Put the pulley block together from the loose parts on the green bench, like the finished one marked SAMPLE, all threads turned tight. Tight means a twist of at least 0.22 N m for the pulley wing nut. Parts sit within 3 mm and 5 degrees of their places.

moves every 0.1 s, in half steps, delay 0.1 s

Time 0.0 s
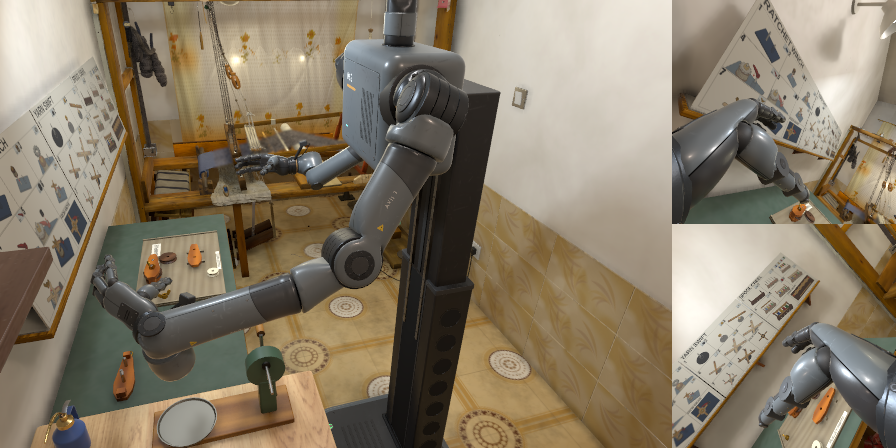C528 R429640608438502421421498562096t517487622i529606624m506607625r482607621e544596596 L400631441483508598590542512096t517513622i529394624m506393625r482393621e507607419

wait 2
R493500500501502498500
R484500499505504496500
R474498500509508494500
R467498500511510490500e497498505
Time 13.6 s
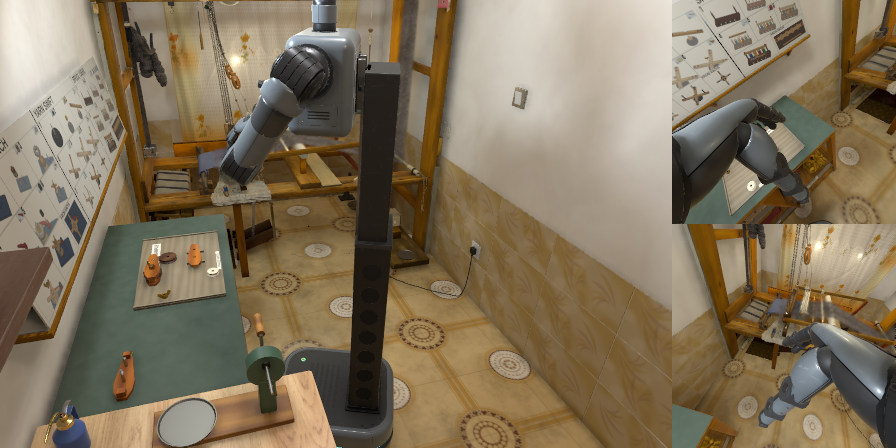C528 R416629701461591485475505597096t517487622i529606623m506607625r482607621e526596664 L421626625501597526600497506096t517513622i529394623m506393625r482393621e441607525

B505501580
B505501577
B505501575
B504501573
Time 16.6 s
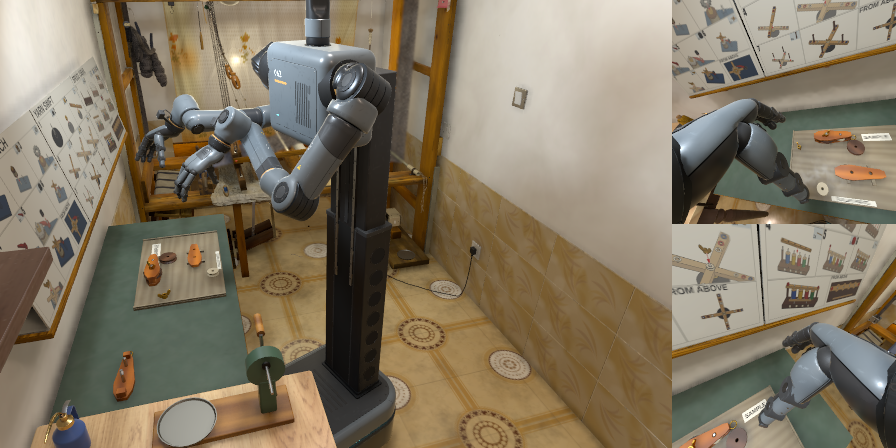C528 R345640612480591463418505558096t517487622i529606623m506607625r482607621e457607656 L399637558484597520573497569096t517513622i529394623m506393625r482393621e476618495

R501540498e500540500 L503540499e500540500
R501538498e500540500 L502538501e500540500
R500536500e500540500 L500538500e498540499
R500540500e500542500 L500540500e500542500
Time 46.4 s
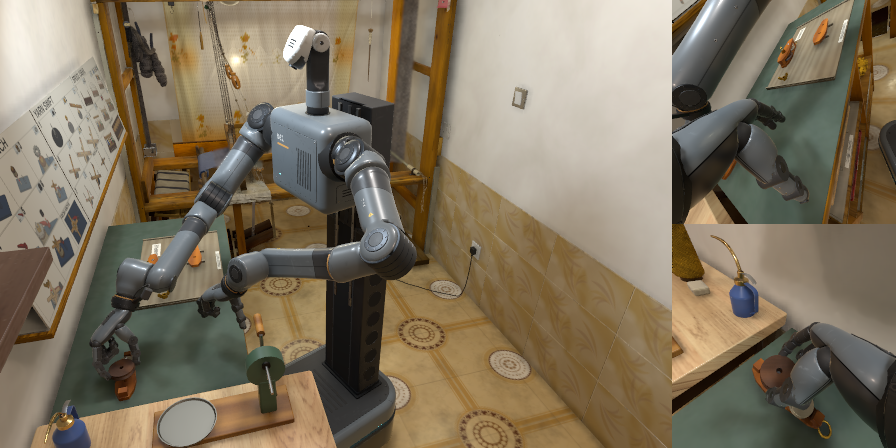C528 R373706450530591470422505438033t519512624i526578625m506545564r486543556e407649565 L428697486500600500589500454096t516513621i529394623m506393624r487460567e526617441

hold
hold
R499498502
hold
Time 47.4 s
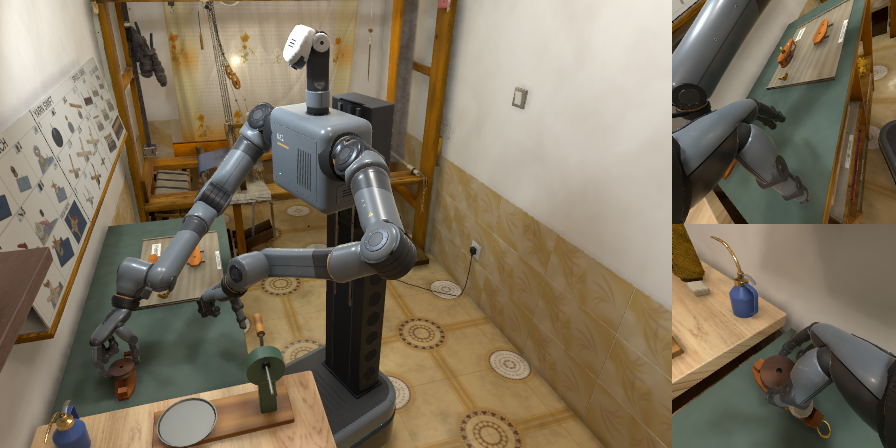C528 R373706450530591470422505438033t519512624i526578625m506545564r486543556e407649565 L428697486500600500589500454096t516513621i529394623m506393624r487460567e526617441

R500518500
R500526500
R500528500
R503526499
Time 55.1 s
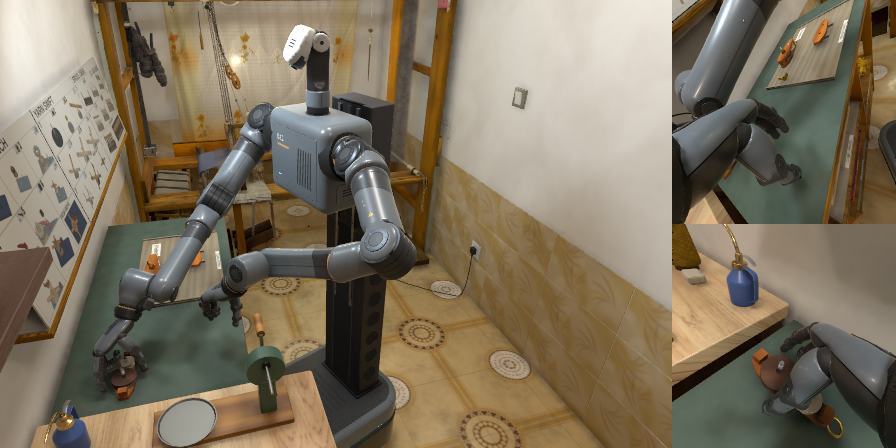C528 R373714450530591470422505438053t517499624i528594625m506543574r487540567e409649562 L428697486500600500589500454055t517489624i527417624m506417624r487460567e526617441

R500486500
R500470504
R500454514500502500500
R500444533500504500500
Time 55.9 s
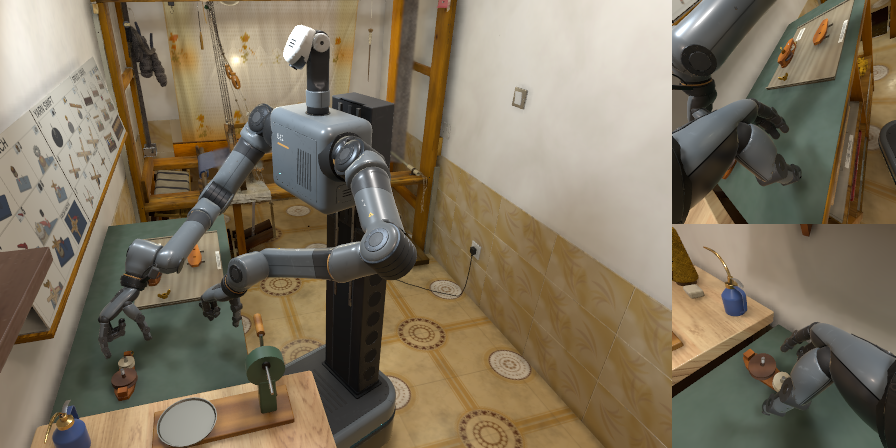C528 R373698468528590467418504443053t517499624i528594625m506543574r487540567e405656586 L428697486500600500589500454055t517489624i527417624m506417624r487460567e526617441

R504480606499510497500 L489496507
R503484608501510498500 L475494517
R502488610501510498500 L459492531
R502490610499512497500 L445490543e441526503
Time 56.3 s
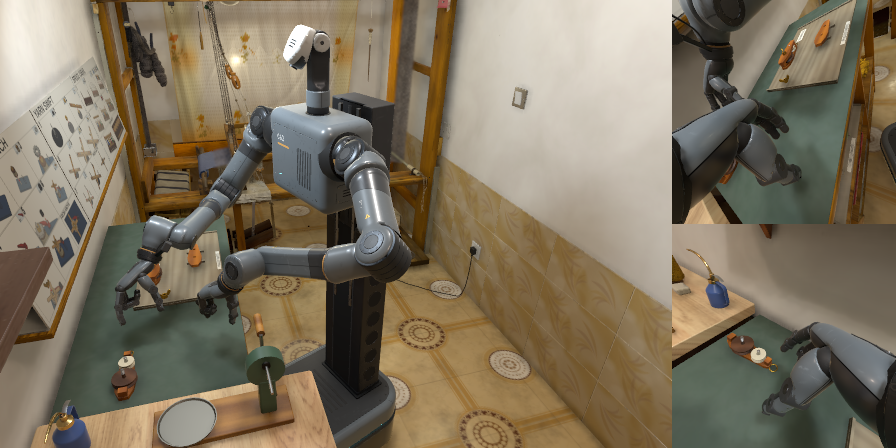C528 R374694491526590464414504449053t517499624i528594625m506543574r487540567e409659608 L422696490500600500589500454055t517489624i527417624m506417624r487460567e521620442

R502492610499512497500 L431490554
R501494607498512499500e533486598 L420490561
R503496608498512499500 L416492563
R503498608499512497500 L415494565
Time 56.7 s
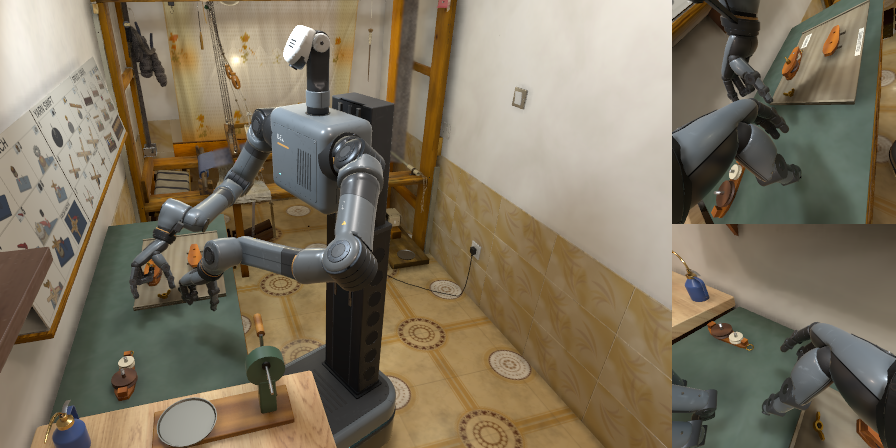C528 R374692518522589460409505459053t517499624i528594625m506543574r487540567e417657630 L403694505501600500589500454055t517489624i527417624m506417624r487460567e502628445

R503498608499514497500 L416496566
R503498608499514497500 L418498564
R503500608499512497500 L416502563
R503502608498512499500 L415506565
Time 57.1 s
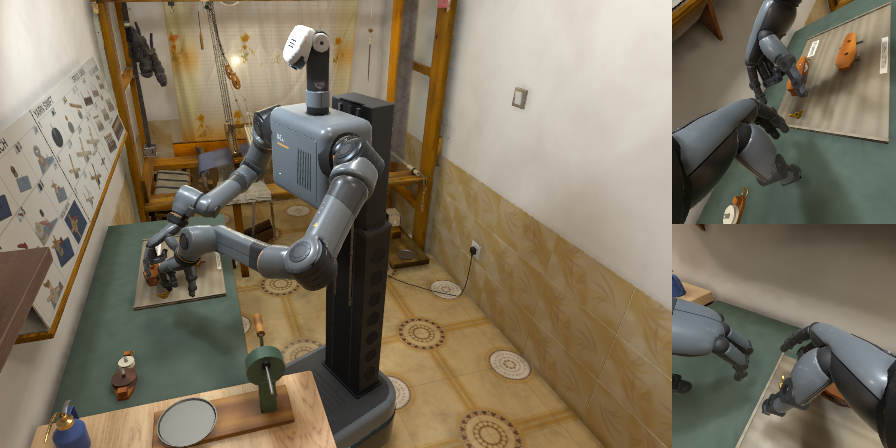C528 R375692539520588457406506467053t517499624i528594625m506543574r487540567e429650649 L387694517501600500589499454055t517489624i527417624m506417624r487460567e482633455

R503504608498512499500 L419514562
R503504608498512499500 L425522557e429506564
R504506606499512497500 L439530544
R502508605499512497500e558430550 L458534530
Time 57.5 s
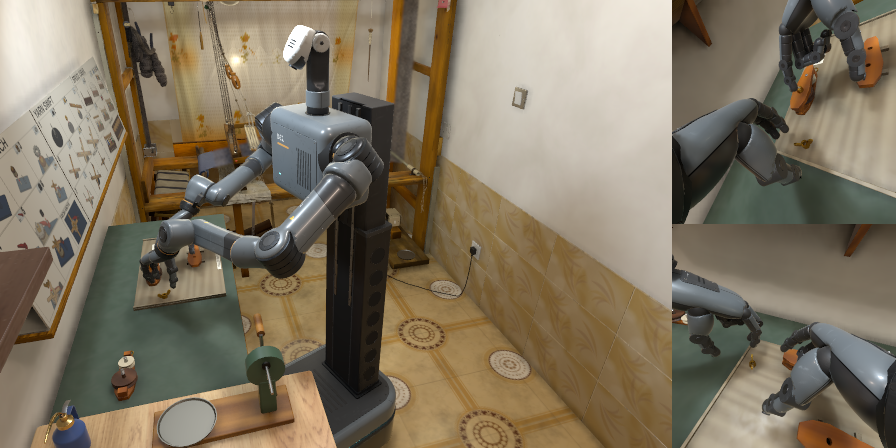C528 R375692563517587454403506476053t517499624i528594625m506543574r487540567e444637663 L371698530501600500589499454055t517489624i527417624m506417624r487460567e466635469

R504508604498510499500 L480532513
R502512605500510500500 L496526502
R502516605500510500500
R503520596500508500500 L501504498
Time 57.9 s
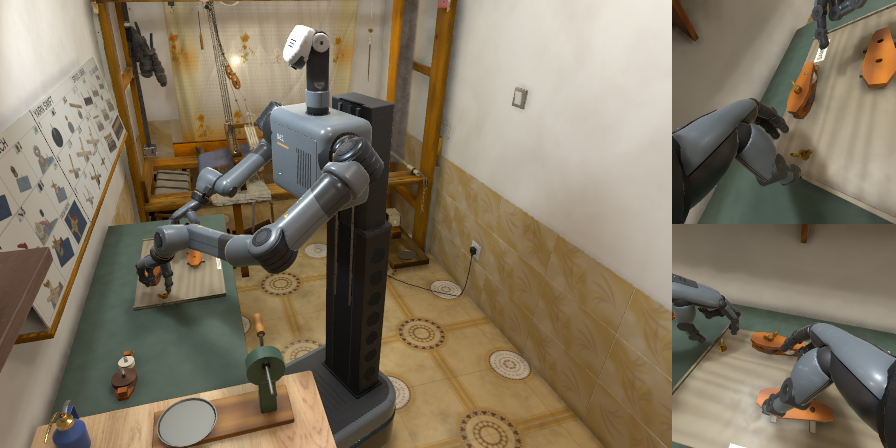C528 R375695586514587452402507484053t517499624i528594625m506543574r487540567e455622671 L369703531500600500589500454055t517489624i527417624m506417624r487460567e465637474

R501526581500506500500
R501528559
R500526533501502498500
R501522510
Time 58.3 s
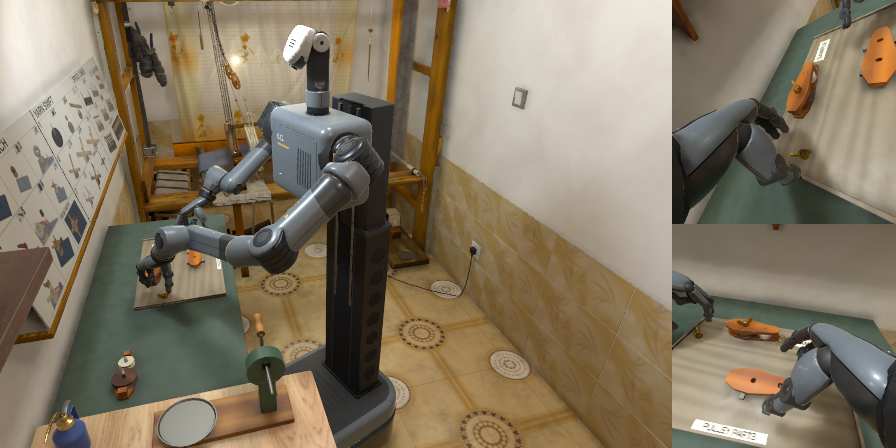C528 R376701599513587452401507487053t517499624i528594625m506543574r487540567e458615673 L368704531500600500589500454055t517489624i527417624m506417624r487460567e465637474

R500512500
hold
hold
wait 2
R501506494t500502500i500496500 L502506504t500496500i500504500m500504500
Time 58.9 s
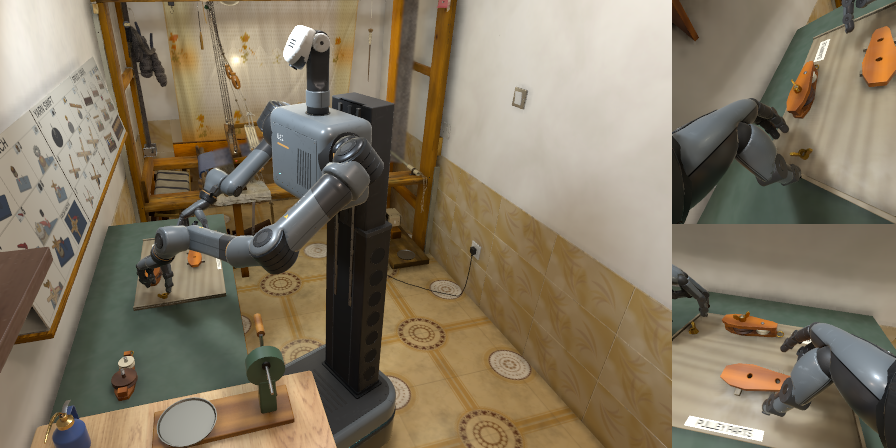C528 R376702599513587452401507487053t517499624i528594625m506543574r487540567e458616672 L368704531500600500589500454055t517489624i527417624m506417624r487460567e465637474

R503514488t500503500i500495500 L505512508500498500500t500495500i500505500m500505500
R503524483500502500500t500503500i500495500 L506520509500496500500i500505500m500505500
R504530482t500503500i500495500 L508528510500494500500t500496500i500505500m500505500
R506534483t500503500i500495500 L507530507t500496500i500505500m500505500
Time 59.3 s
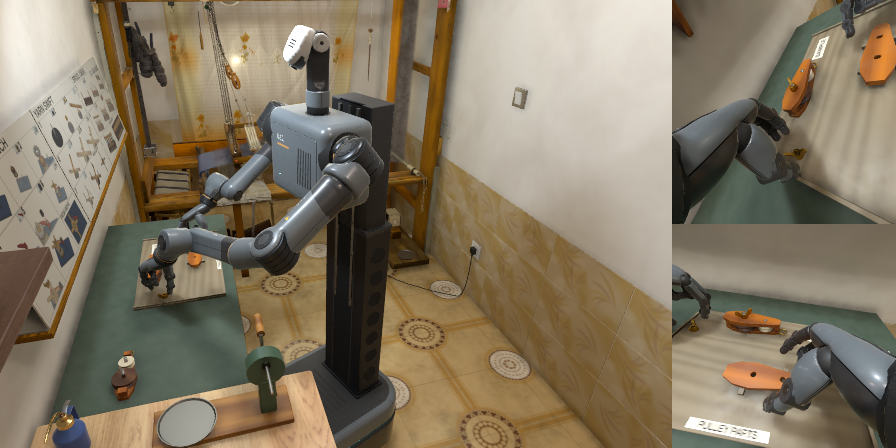C528 R377707596512587452401507488047t517502624i527588625m506543574r487540567e459623670 L370708533500600500590500457044t517484624i526423625m506423624r487460567e466640476

R503534488t500503500i500495500 L504530505t500496500i500505500m500505500
R501528494t500503500i500495500 L501524503t500496500i500505500m500505500
R501520498t499503500i499495500 L501516503t500496500i500504500m500505500
R500510500i499495500 L501508498t500496500i500504500m500505500
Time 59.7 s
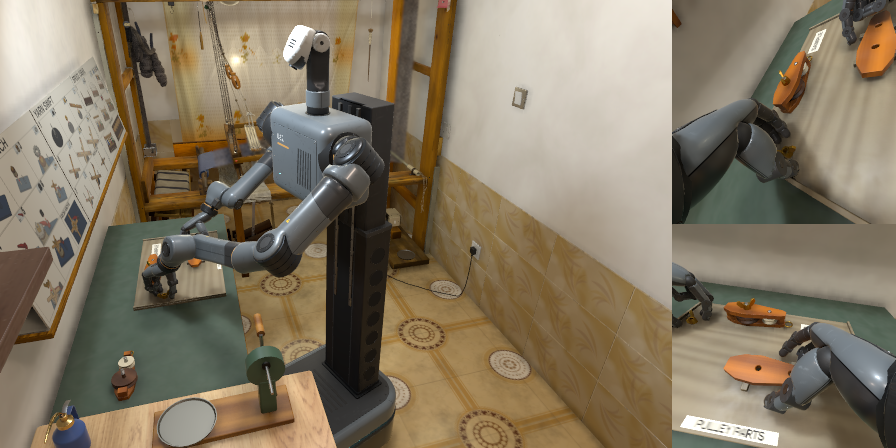C528 R377713594512587452401507488039t517506624i527581625m506543574r487540567e460629667 L370713534500600500590500457034t517480624i526430625m506430624r487460567e466642478

R500504500t500502500i500495500 Lt500495500i500504500m500505500
Rt500502500i499495500 Lt500495500i500504500m500505500
Ri499495500 Lt500494500i500505500m500505500
Rt500502500i500495500 Lt500493499i500505500m500505500
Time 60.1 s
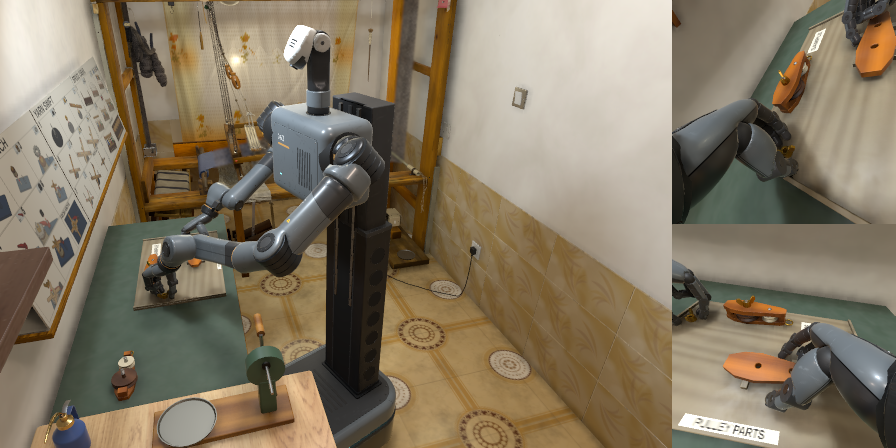C528 R377714594512587452401507488034t517508624i526574625m506543574r487540567e460629667 L370712534500600500590500457026t517478624i525435625m506436624r487460567e466642478

Rt500503500i500495500 Lt500492499i500505500m500505500
Ri500495500 Li500505500m500505500
Rt500504500i500495500 Lt500494500i500505500m500505500
Rt500504500i500495500 Lt500495500i500505500m500505500
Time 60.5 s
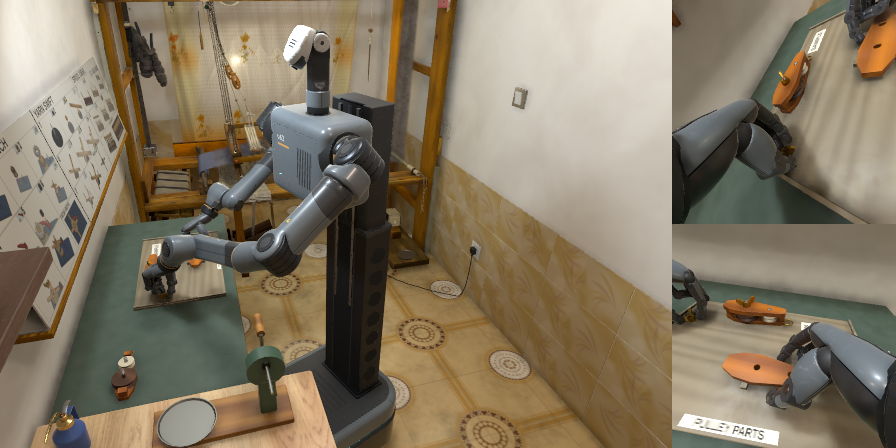C528 R377714594512587452401507488029t517511624i526569625m506543574r487540567e460629667 L370713534500600500590500457015t517472623i525439625m506441625r487460567e466642478

Rt500505500i500495500 Lt500496500i499506500m500505500
Rt500505500i500495500 Lt501500500i499506500m500500499
Rt500505500 Lt500501500i499506500
Rt500505499i499495498 Lt500494499i500502499m500504499r500500499
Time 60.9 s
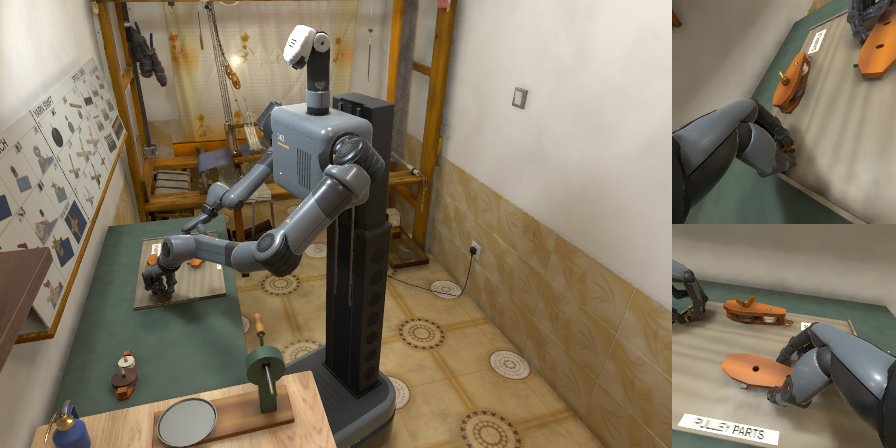C528 R377714594512587452401507488023t517515624i525565625m506543574r487540567e460629667 L370712534500600500590500457011t517472624i524446626m506442624r487460567e466642478

Rt501513498i499488496m500500498r500500498 Lt501485496i500504497m500508497r500500497
R500498500t502520496i499482493m500500497r500500497 L504506498t502478493i499507496m500510496
R498488499t502521496i498481493m500500497 L501496498t502478493m500510496r500500497
R498476496t503521496i498480493m500500497r500500497 L499482497m500511495r500500497
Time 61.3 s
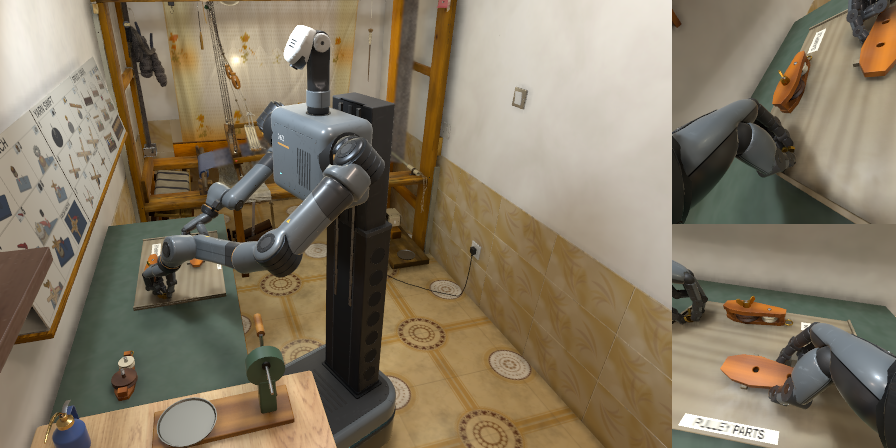C528 R377712594512587452401507488020t515517623i525564625m506544572r487540564e460629668 L370712534500600500590500457006t517468623i524447624m506443625r487460564e466642478

R499460483m500500497r500500497 L501460491t501485495i500505498m500511495r500500497
R497448463m500500497 L506442483500504500500t500488497i500504499m500511495r500500497
R494450435m500500497r500500497 L513434456500506500500r500500497
R490460411e480550476 L517438431500508500500t500487496e521454433
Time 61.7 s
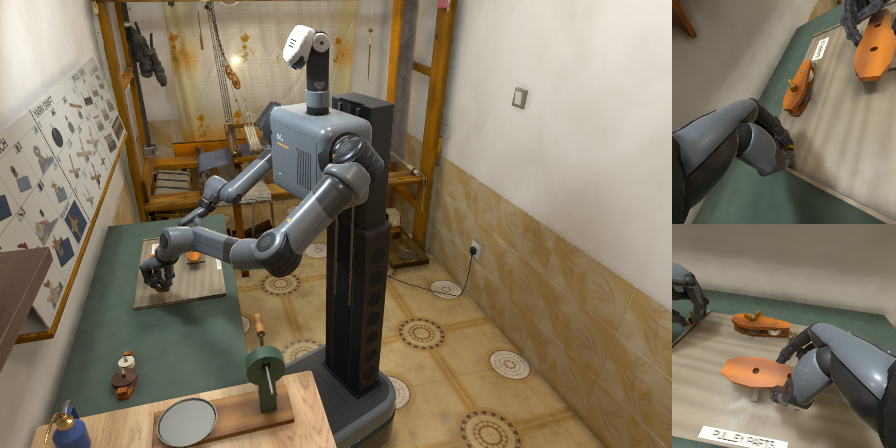C528 R376702584512587452401507488020t515517623i525564625m506544568r487540560e460630667 L372700527500600500589500454007t517468624i524447624m506443625r487460560e468637470

R486470397t505521496m500500497r500501497e467566465 L519448413500512500500t501484495i500505498m500512494r500499497
R486476394e461572457 L522458405501514498500t501482494
R486480394e456574446 L525468403501514498500t501481493i500506497m500513493
R489482394i498480492m500501498r500501498e451570439 L525474403501514498500r500499499
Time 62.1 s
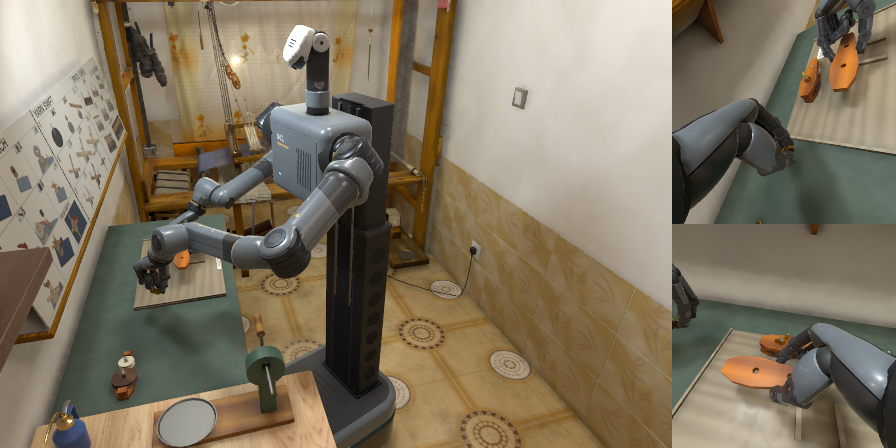C528 R373697563513587452401507488020t515517623i525564625m506544565r487541558e451645657 L376692509499600500585500447006t517467623i524447624m506443625r487459557e475627456

R489486394e449566435 L527480401501514498500
R487490393497502501500e447562427 L526482398500516500500
R487492393e448554420 L525486395498516499500
R487492393500500500500 L525488395499516497500
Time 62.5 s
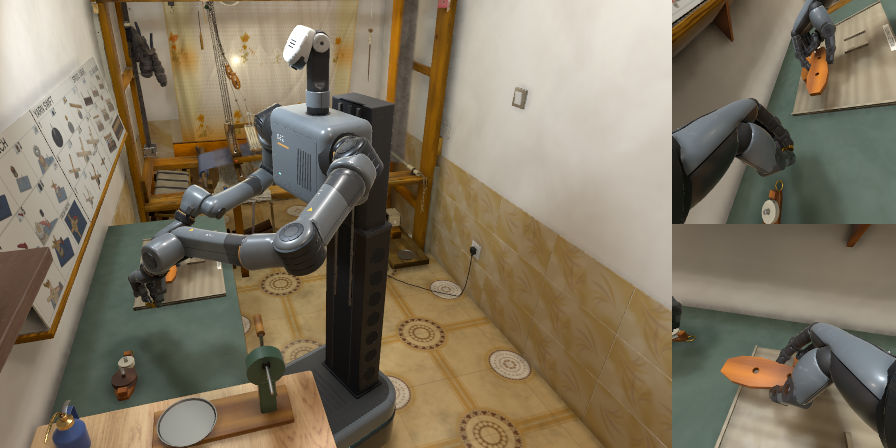C528 R370695540512586451401507488021t515517623i525564625m506545564r486542556e440659641 L382688488499600500578500438006t517467623i524447623m506443625r487458557e484619447

R487494393 L527492397501516498500
R487496393 L526496398501514498500t500482494i500505499m500514493r500499500
R487496393t506521496r500501500 L526498398501514498500
R487496393 L528500399498514499500t500484495i500504499m500513493
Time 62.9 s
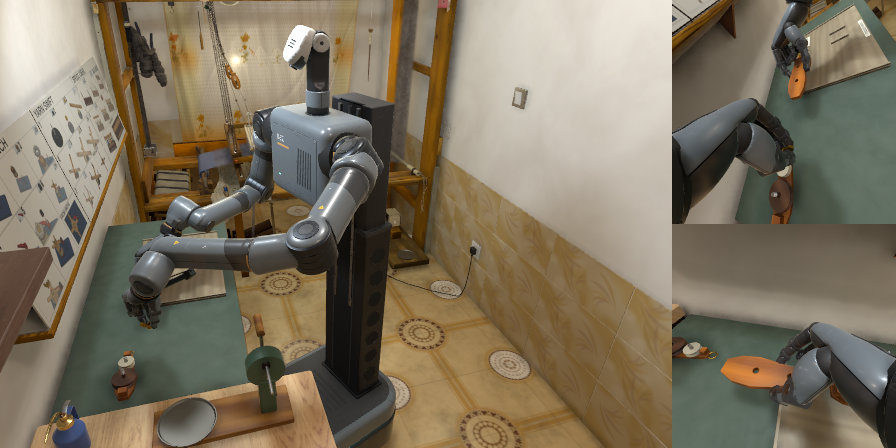C528 R367694516512587452401507488021t515517623i525564625m506545564r486542556e429666621 L388687466500600500570500429006t517467623i524447624m506443625r486457557e489617445

R487498393 L528504399498512499500t499488497i500502499m500512494
R486500394 L526508405501510498500t499488496
R487502393e467494406 L521510417501508498500m500511494
R489504394e468486407 L518512433498506499500t500487496
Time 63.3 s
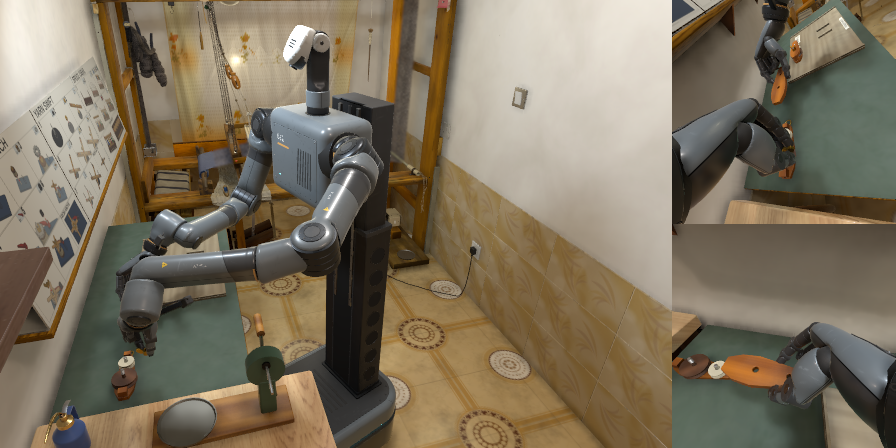C528 R364694489512587452401507488021t517517624i525564625m506545564r486543556e421667599 L394689443500600501564501423007t516468623i524447624m506443625r486457557e489618445

R488508395e469478410 L511514455498504499500
R489510397e457466419 L506514475
R490514411e448460437 L502508489
R490520433e454462452
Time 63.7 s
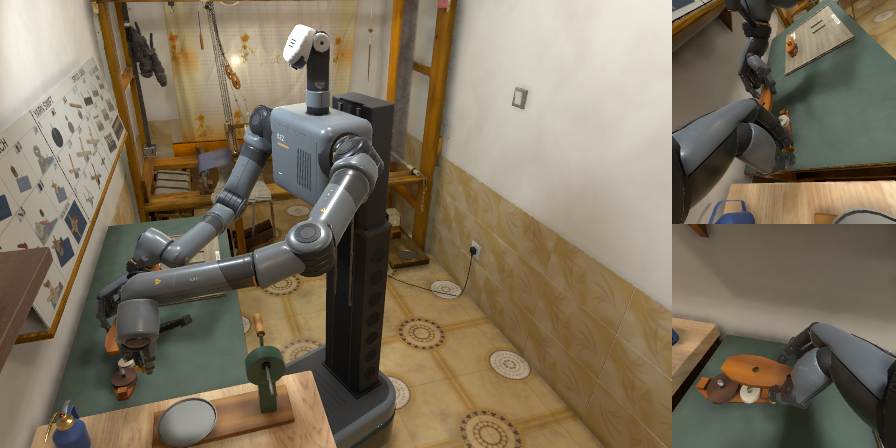C528 R362697470512587452401507488021t517517624i525564625m506545564r486543556e412660581 L395691438500600500563500423007t516468623i524447624m506443625r486457557e487619446

R493524465e471474475
R496524491e487488494
R499516502e495498504
R500506504498500499500 L501500503
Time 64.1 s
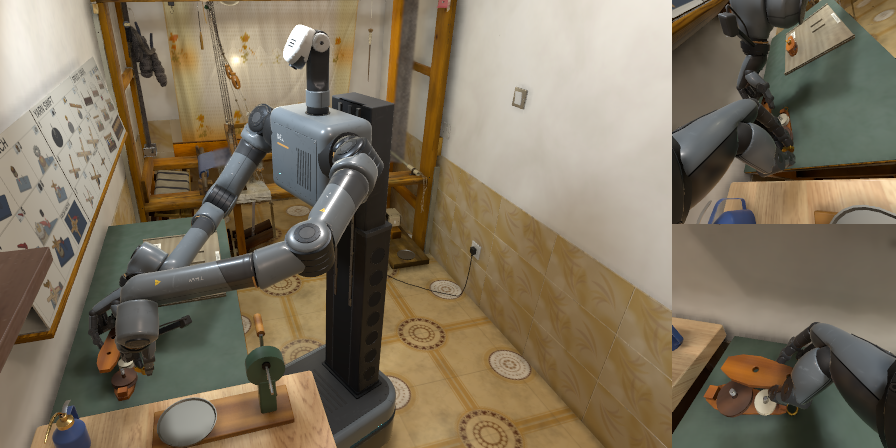C528 R361701465512587452401507488021t517517624i525564625m506545564r486543556e408656578 L395691438500600500563500423007t516468623i524447624m506443625r486457557e487619446

hold
hold
hold
R509500494 Li500501500m500512494
R518502486498498499500
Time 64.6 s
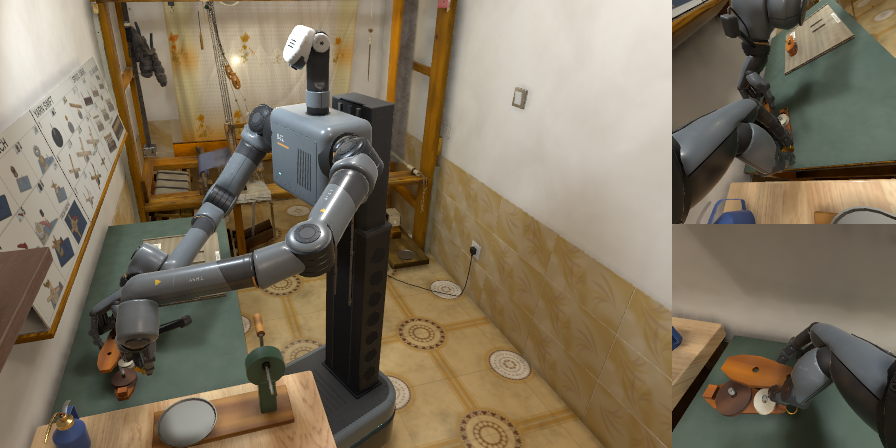C528 R362701465512587451401507488021t517517624i525564625m506545564r486543556e408656578 L395691438500600500563500423007t516468623i524447624m506443625r486457557e487619446

R523504482497494498500
R523504482497494498500
R523506482498494496500e494492494
R522508483498492496500e483488497
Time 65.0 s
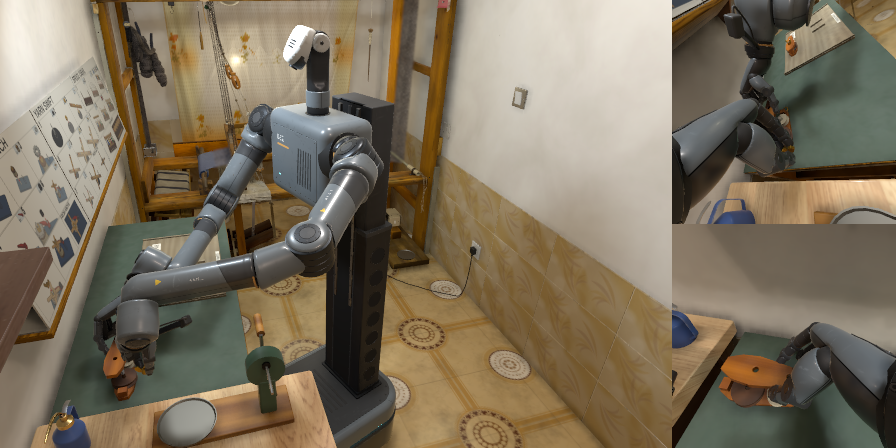C528 R367702460516585450402509484021t517517624i525564625m506545564r486543556e409656576 L395691438500600500563500423007t516468623i524447624m506443625r486457557e487619446

R514512490498494499500e488492500
R509516494498496499500
R505514496
R503514499
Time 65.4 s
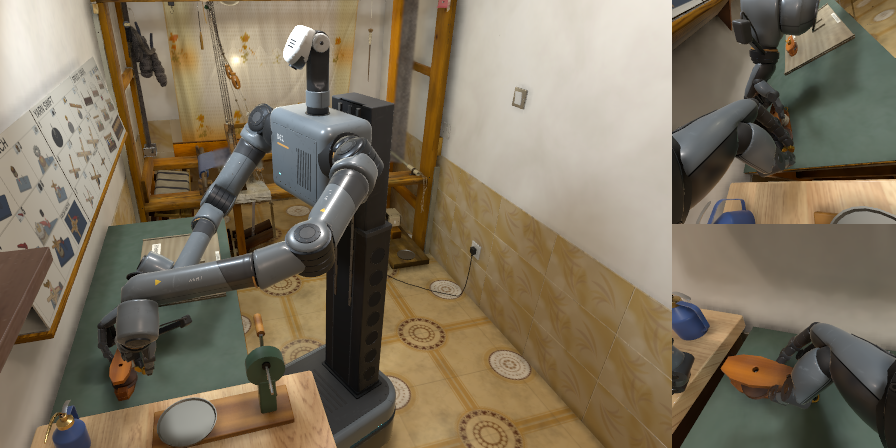C528 R369706459518585450402510480021t517517624i525564625m506545564r486543556e408655575 L395691438500600500563500423007t516468623i524447624m506443625r486457557e487619446

R502512501
R500508500
R500504500
hold
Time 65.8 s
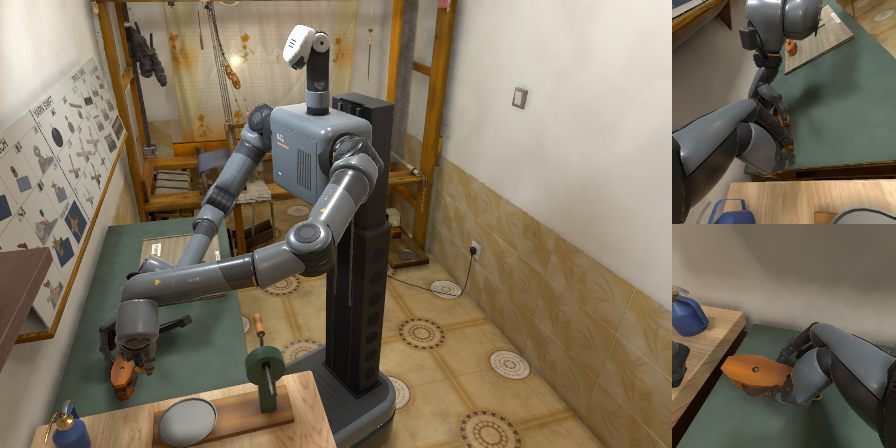C528 R370708458518585450402510480021t517517624i525564625m506545564r486543556e409655575 L395691438500600500563500423007t516468623i524447624m506443625r486457557e487619446

hold
R499508502
R499516502
R502520501
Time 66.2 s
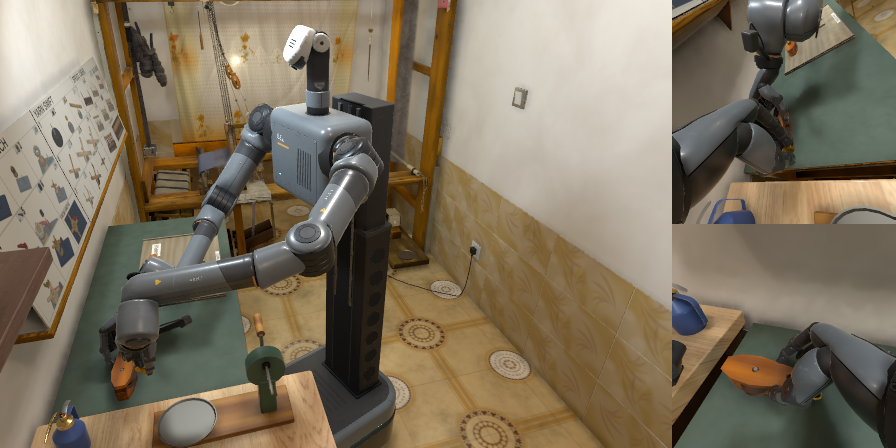C528 R369709459518585450402509480021t517517624i525564625m506545564r486543556e409656574 L395691438500600500563500423007t516468623i524447624m506443625r486457557e487619446

R502518501
R500510500
hold
hold
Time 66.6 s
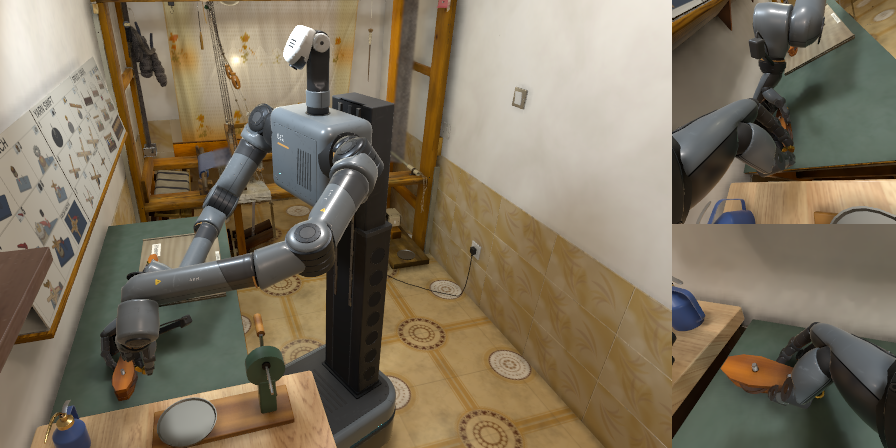C528 R370711459518584450402509480021t517516624i525564625m506545564r486543556e410656574 L395691438500600500563500423007t516468623i524447624m506443625r486457557e487619446

hold
R501502503500498500500 L495498508
R502502508500494500500t503521496i498480493 L487496518
R502502515500490500500 L477496533
R503502521500488500500 L466498550e481494507
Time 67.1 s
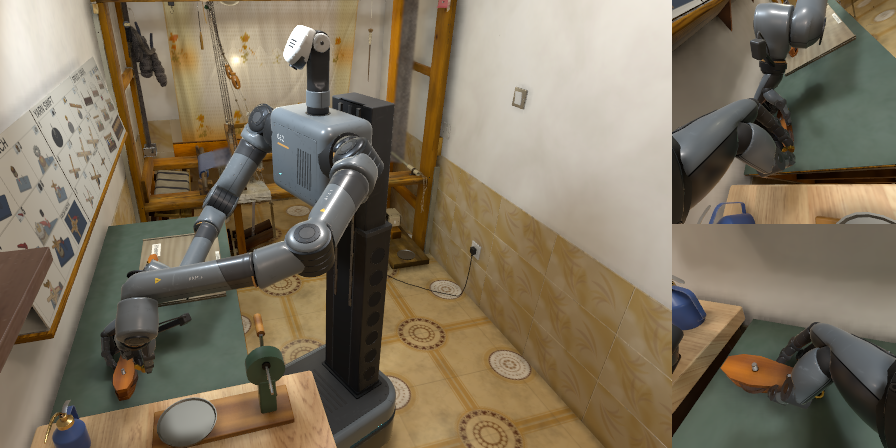C528 R370711459520584450403509477021t517517624i525564625m506545564r486543556e409656576 L393691441500600500563500423007t516468623i524447624m506443625r486457557e486619446

R502502523500484500500 L458504563
R503502525500482500500 L454512570499498502500
R504502524501484498500 L461528558
R506502520501484498500 L474540538t500486496m500512493
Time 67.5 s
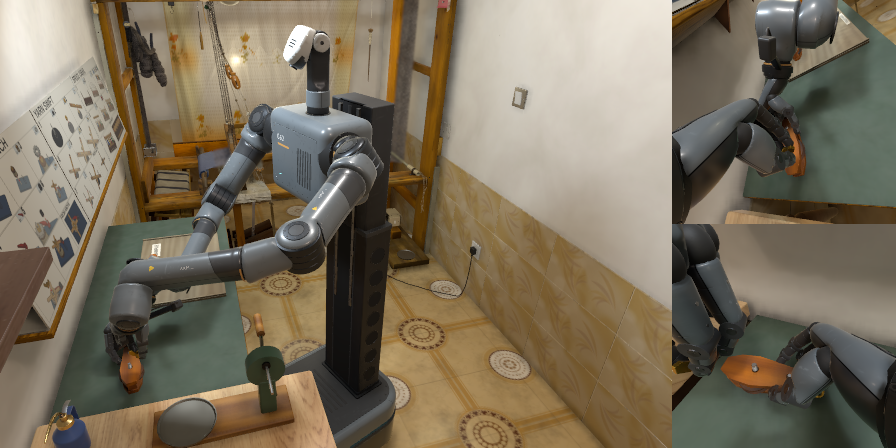C528 R371711465526584453407509465021t517517623i525564625m506545564r486543556e406656583 L383694456500600500564500423007t516468623i524447624m506443625r486457557e480621450

R505502515502488501500 L489538517t500484495i500502499m500513493
R501502510502492501500 L498526503i500503499m500514493
R501502506 L501514498t501483494m500514492
hold
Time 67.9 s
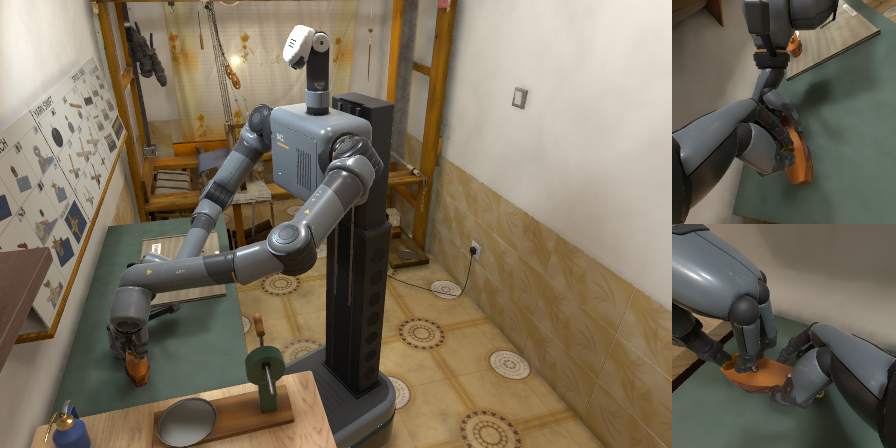C528 R372711467529585455409509459021t517517623i525564625m506545564r486543556e404655586 L382700458500600500564500423007t516468623i524447624m506443625r486457557e477624453

hold
hold
hold
L495502504505500503500
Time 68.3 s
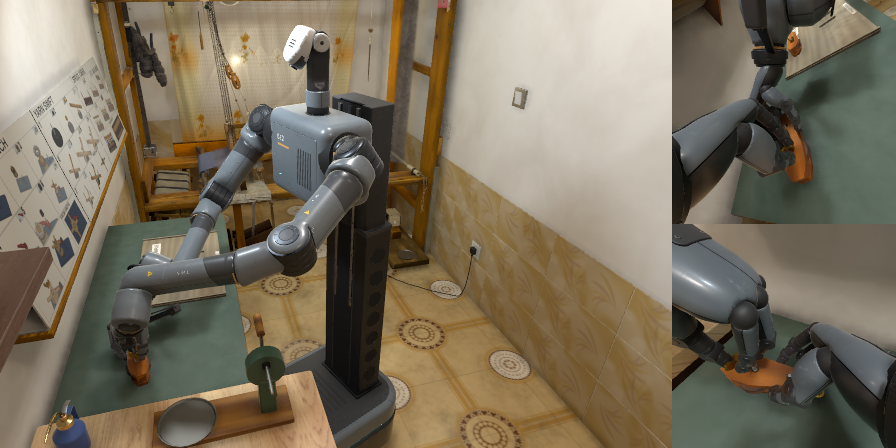C528 R372712468529585455409509459021t517517623i525564625m506545564r486543556e404655586 L382700458500600500564500423006t517468623i524447624m506443624r486457557e477624453

L490502508510500506500
L488504511514500508500
L488504511512500507500
L493506507507500504500
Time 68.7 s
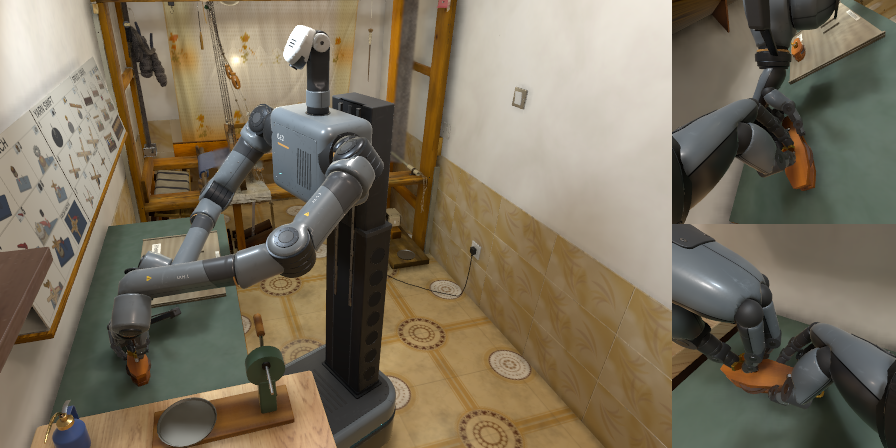C528 R372712468529585455409510459021t517517623i525564625m506545564r486543556e404655586 L380701460495600507564509424006t517468623i524447624m506443624r486457557e476627455

L497506501t499484495m500515492
L497508501
L497508501
L497508501
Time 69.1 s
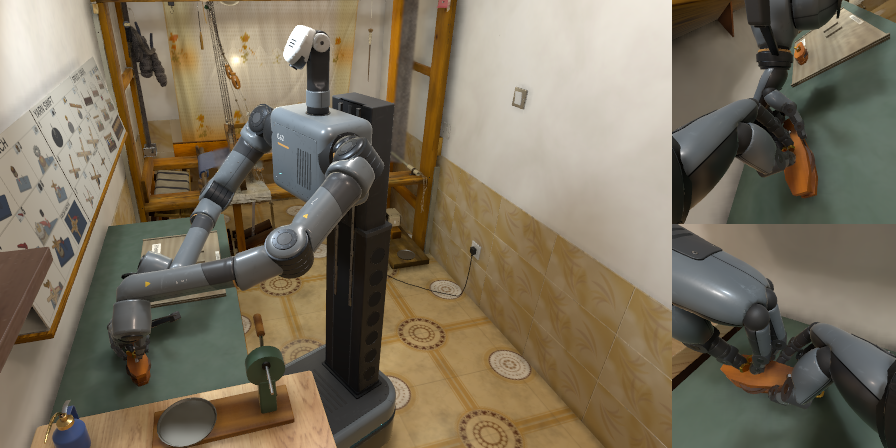C528 R372712468529585455409510459021t517517623i525564625m506545564r486543556e404655586 L379702461494599509564511424006t517468623i524447624m506443624r486457557e475628456

L498506499
L500506500
L500508500
L500508500
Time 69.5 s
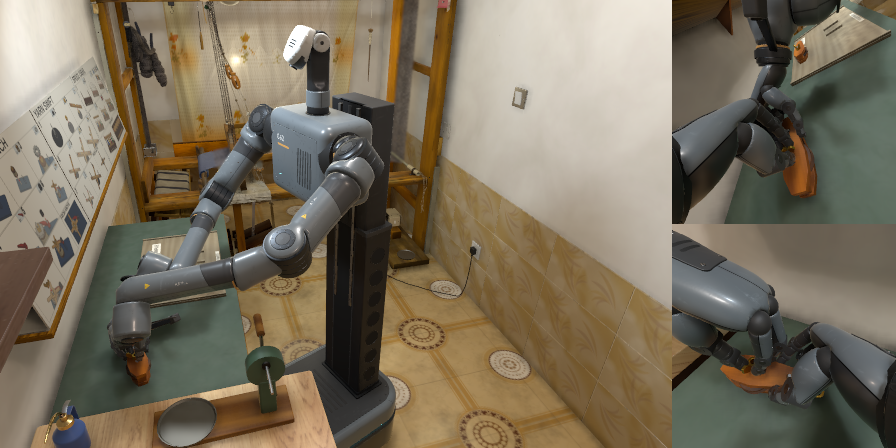C528 R372712468529585455409510459021t517517623i525564625m506545564r486543556e404655586 L379703461494599509564511424006t517468623i524447624m506443624r486457557e474628457

L500508500
hold
hold
Lt500482494m500515491
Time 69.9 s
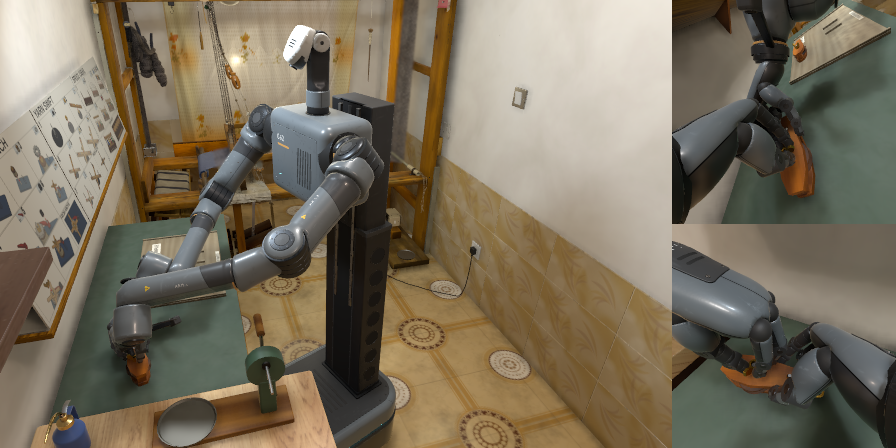C528 R372712468529585455409510459021t517517623i525564625m506545564r486543556e404655586 L379705461494599509564511424007t517468623i524447624m506443624r486457557e474629458

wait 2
Lt500491497i500501499m500508496
Lt500501500i500501500m500500501
Li500499500m500499500
Lt500502500i500498500m500499500
Lt500502500i500497500m500498499
Lt500503500i500497500m500498500
Lt500507500i501485500m500490499r500501504
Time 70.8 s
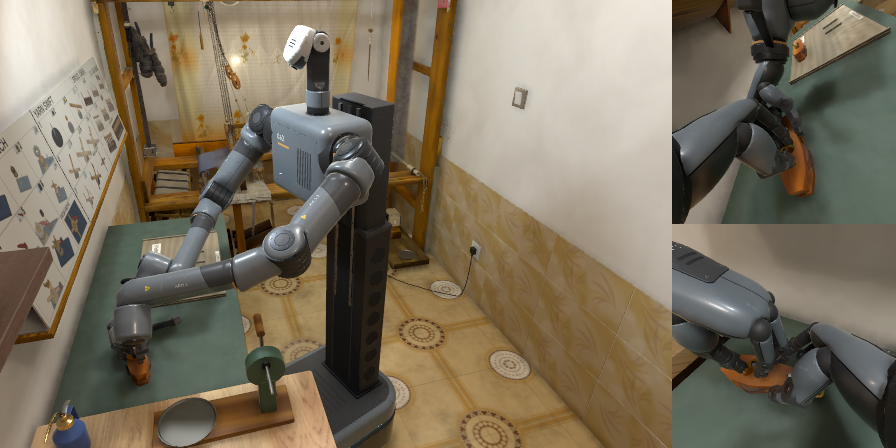C528 R372712468529585455409510459021t517517623i525564625m506545564r486543556e404655586 L379705461494599509564511424013t517472623i524444624m506440625r486457557e474629458

Lt500506500i501487500m500491500r500501505
Lt500502500i501491500r500501505
Lr500501505
Lr500501504
